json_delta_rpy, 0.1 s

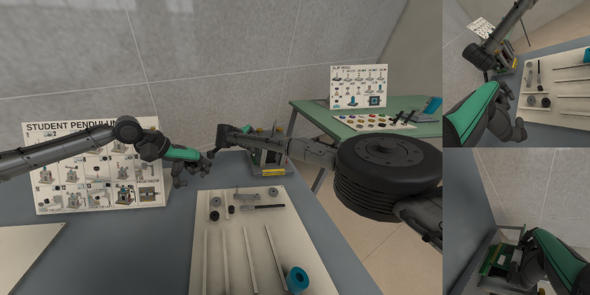R 731 -65 851, 20 -73 -66, 98 18 10, 16, tips 18 25 107, 17 68 108, 6 43 67, -10 42 60, -22 40 54. L 493 128 877, -13 -11 -99, -64 77 -1, 25, tips 17 -19 107, 17 -74 107, 7 -44 74, -10 -40 66, -21 -39 60. Base. Head 6 21. Camera 204 10 1208, 81 10 -57, 10 -99 -3

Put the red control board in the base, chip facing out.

{"right": {"position": {"x": -2.3, "y": -0.3, "z": 0.2}, "rotation": {"roll": -0.5, "pitch": -0.3, "yaw": 0.0}, "grip": 0.13}}
